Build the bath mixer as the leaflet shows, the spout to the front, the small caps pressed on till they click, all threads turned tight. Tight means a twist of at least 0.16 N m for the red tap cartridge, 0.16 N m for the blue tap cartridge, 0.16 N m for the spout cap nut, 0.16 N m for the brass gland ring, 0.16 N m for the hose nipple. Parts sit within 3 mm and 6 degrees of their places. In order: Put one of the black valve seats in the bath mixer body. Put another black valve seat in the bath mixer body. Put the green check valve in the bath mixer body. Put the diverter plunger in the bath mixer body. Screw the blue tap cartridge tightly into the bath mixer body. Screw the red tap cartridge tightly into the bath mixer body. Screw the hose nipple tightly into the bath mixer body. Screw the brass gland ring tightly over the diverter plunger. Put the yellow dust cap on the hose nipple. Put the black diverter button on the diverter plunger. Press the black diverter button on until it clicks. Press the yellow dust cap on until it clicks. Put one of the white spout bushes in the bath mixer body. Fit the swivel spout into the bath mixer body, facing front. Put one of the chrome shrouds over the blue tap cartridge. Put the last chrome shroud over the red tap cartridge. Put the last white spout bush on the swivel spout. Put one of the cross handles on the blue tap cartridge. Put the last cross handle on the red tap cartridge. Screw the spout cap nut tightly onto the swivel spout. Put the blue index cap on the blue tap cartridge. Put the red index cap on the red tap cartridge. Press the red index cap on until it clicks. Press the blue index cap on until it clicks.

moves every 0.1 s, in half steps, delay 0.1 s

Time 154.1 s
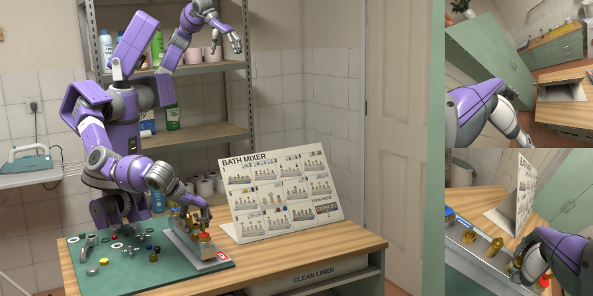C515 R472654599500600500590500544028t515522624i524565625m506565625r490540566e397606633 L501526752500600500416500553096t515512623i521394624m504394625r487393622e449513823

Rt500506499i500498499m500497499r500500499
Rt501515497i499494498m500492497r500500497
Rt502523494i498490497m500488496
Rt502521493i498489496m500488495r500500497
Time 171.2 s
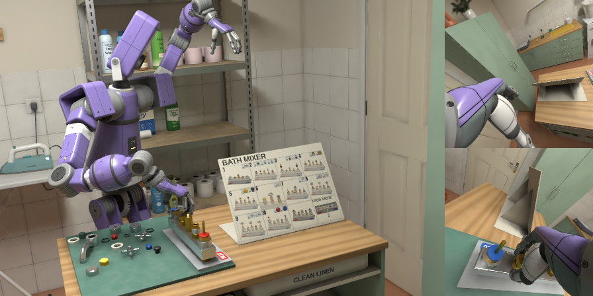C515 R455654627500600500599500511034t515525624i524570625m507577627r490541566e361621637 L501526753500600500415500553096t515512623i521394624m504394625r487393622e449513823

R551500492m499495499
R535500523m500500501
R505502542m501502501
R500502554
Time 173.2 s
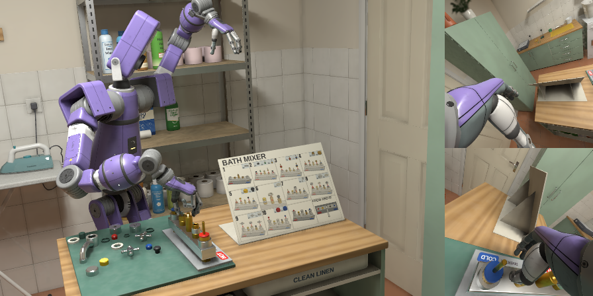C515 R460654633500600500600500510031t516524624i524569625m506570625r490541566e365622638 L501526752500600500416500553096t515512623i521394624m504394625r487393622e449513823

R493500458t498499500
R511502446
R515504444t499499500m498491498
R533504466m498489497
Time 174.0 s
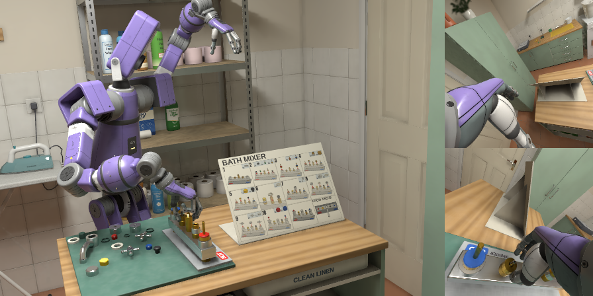C515 R462654624500600500600500510033t512521624i523569625m506568624r490541566e369620636 L501526752500600500416500554096t515512623i521394624m504394625r487393622e449513823

R477488505t508506500
R485490495t506506499
R495496496t502503500
Rt499500500
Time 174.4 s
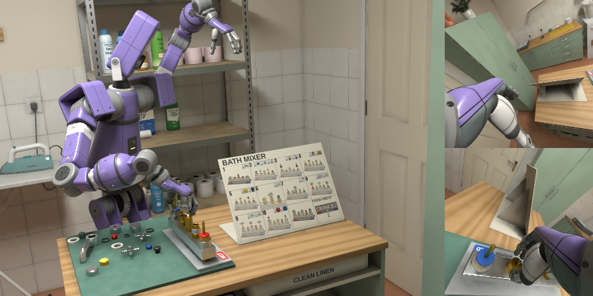C515 R459652626500600500600500510030t516524624i524569625m506570625r490541566e365620636 L501526752500600500416500553096t515512623i521394624m504394625r487393622e449513823

hold
hold
R511506507
R522512517
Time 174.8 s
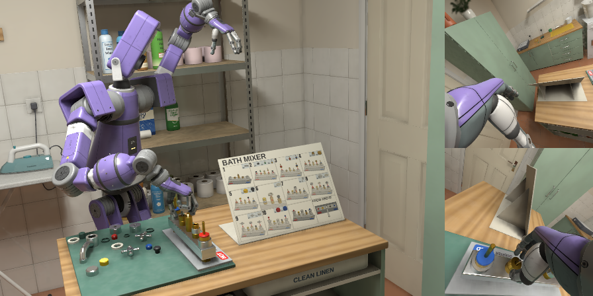C515 R459652626500600500600500510030t515525624i524569625m506570625r490541566e365620636 L501526752500600500416500554096t515512623i521394624m504394625r487393622e449513823

R524510532
R515504543
R472500527t501507499e466508509
R432500500t500503500
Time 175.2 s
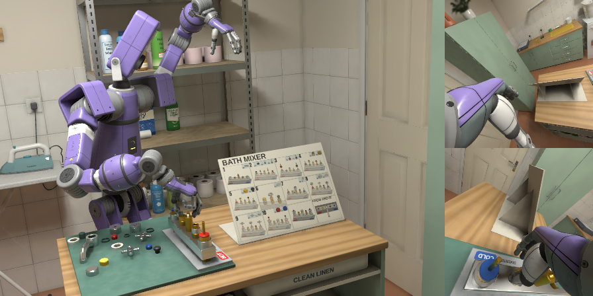C515 R462654632500600500600500510033t515522625i524569625m506570625r490541566e368622638 L501526752500600500416500554096t515512623i521394624m504394625r487393622e449513823

R452500476
R495500458t500499500
R513502445
R513502441m498492499
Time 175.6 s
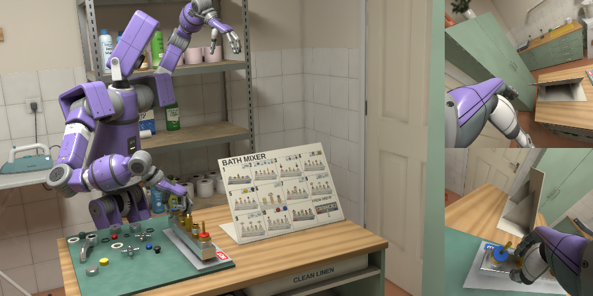C515 R454654630500600501599499511033t515525624i524569625m509576626r490541566e360621638 L500526753500600500415500553096t515512623i521394624m504394625r487393622e449513823

R532502464m498490498
R552502494m499496499
R535500523m499500500
R505500542m500502500
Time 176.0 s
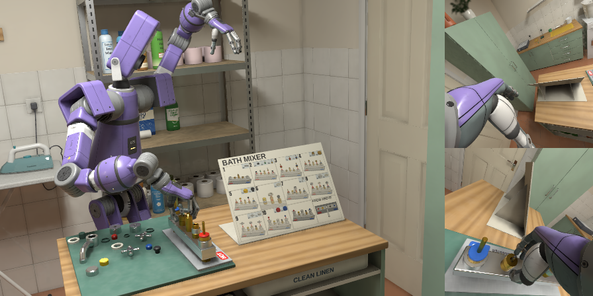C515 R461654622500600500600500510030t515524624i524570625m506568625r490541566e368620637 L501526752500600500416500554096t515512623i521394624m504394625r487393622e449513823

R500500554t503504500
R503500555t508508500m501501500
R469500533t509512500
R433502501500494500500
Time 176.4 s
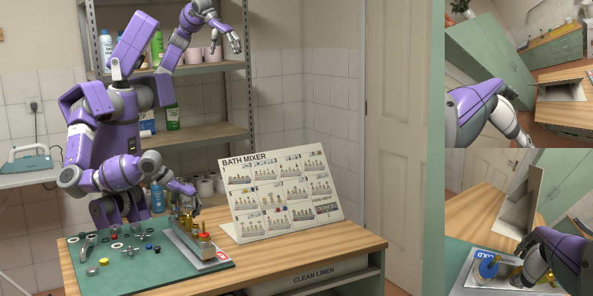C515 R462654632500600500600500510035t513520625i524569625m506570625r490541566e368623638 L501526752500600500416500554096t515512623i521394624m504394625r487393622e449513823

R453502473500482500500t500501500
R495500454500472500500t499498500
R516500443500468500500
R525500442500468500500m498494499
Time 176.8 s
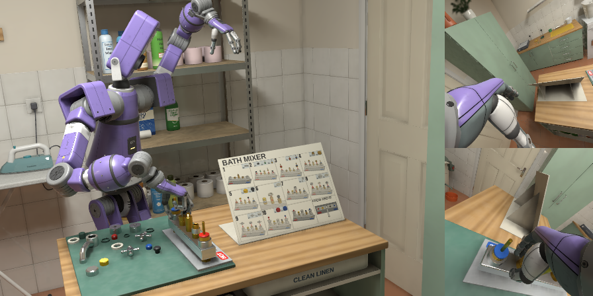C515 R454654629500600500597500523032t516525624i524569625m509575626r490541566e361619636 L500526753500600500415500553096t515512623i521394624m504394625r487393622e449513823

R541502475500468500500m497490498
R553500510498468501500t499500500
R525498536498464501500m499500500
R484496536499466498500
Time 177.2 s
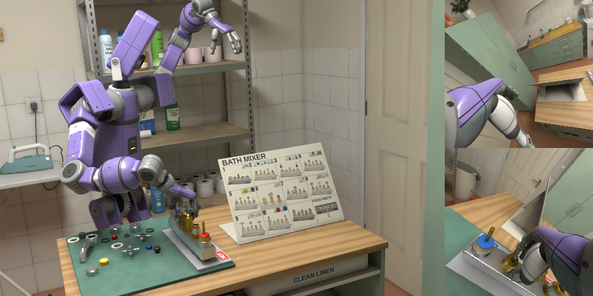C515 R462655624500600500589500546031t515523625i524570625m506568625r490541566e375617634 L501526752500600500416500554096t515512623i521394624m504394625r487393622e449513823

R473498514502474499500t503506499m501502500
R478498490501480502500t505505499i500497500m501498500
R489498486500488500500t504503500i500495500m501496500
Ri500495500
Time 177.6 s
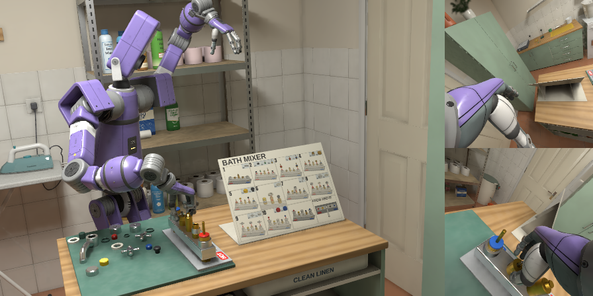C515 R459654627500600500577500564032t514522624i524569625m506569625r490541566e375616634 L501526752500600500416500554096t515512623i521394624m504394625r487393622e449513823

Ri500495500m500496500
Ri500495500m500495500
Rt500502500i500499500m499500500
Rt500508499i499497499m499498499r500500499
Rt501517496i499493497m499494497r500500497
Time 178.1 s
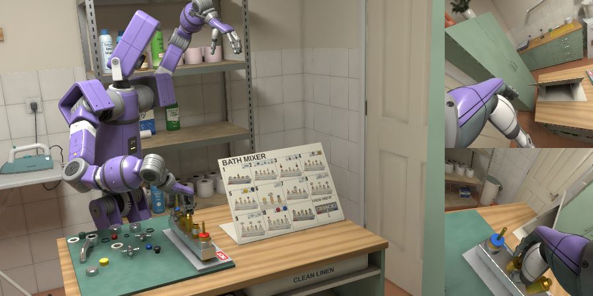C515 R459654626501600500576500565026t515523625i524564626m507564626r490541566e375616633 L501526752500600500416500553096t515512623i521394624m504394625r487393622e449513823

Rt502524493i498488496m500489496
Rt502522492i498487495m500489495r500500497
Rt502523492i498485495m500488495r500500497
Rt502519494i498487496m500489496
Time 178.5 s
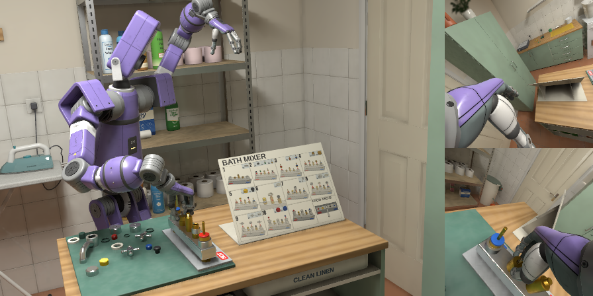C515 R458654626501600500576500565020t515529624i524563625m506563625r490541563e375616633 L501526752500600500416500554096t515512623i521394624m504394625r487393622e449513823

Rt502515496i498489497m500492497r500501497
R498500501500504500500t502519494i498487496m499490496r500501497
R498500501500516500500t503522493i498486496m499489496
R499500498500530500500t503523492i498486495m499488495r500501497
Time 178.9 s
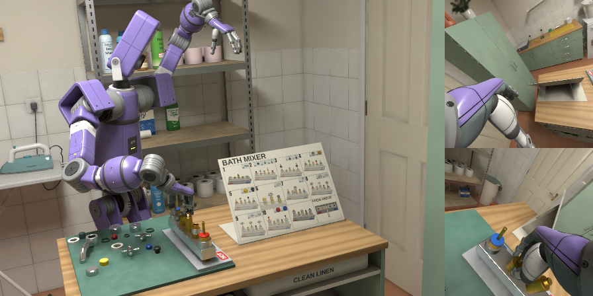C515 R459654626501600500577500564020t515528624i524563625m506563625r490542559e374616633 L501526752500600500416500554096t515512623i521394624m504394625r487393622e449513823

R499500498500538500500
R500500500500540500500t505523492r500501498
R499500498500540500500
R501500497500540500500
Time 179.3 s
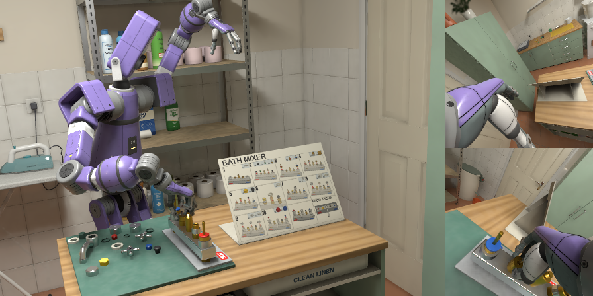C515 R458654626500600500591500542018t512529624i525561625m506564625r490543556e369618634 L501526752500600500416500554096t515512623i521394624m504394625r487393622e449513823

R500500496500540500500t508522492i497489496m499486494
R500498496500540500500
R500498496498540501500
R500500496498540501500t510522493m500485494
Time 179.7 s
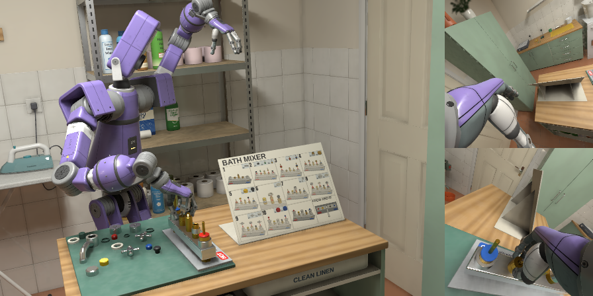C515 R458654627500600501599500515017t511530623i524560625m506565625r490543556e364619636 L501526752500600500416500553096t515512623i521394624m504394625r487393622e449513823

R500498493499530498500
R499500498500490500500
hold
Rt511522492m498484493
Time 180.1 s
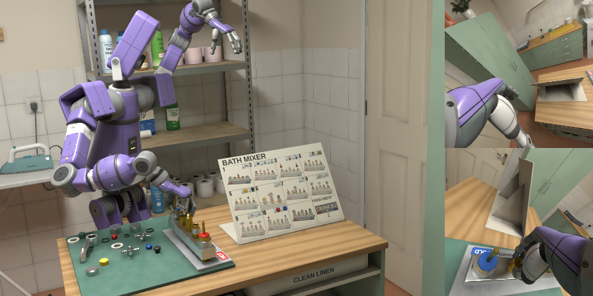C515 R458654627500600500600500502017t512530623i524559625m507565625r490543556e363620637 L501526752500600500416500554096t515512623i521394624m504394625r487393622e449513823

hold
hold
Rt506515496i498494498m499489496
R499500498t501503499i500499499m500497499
